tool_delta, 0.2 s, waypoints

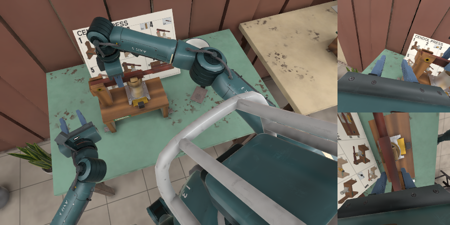R -181 600 436, 1 100 0, 30 0 -95, 40. L -318 596 279, -53 20 83, 84 0 54, 44. Base. Camera 848, 0 89 45, 100 0 0

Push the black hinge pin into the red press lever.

R499500489500501501500 L490498505497494501503 B500500500
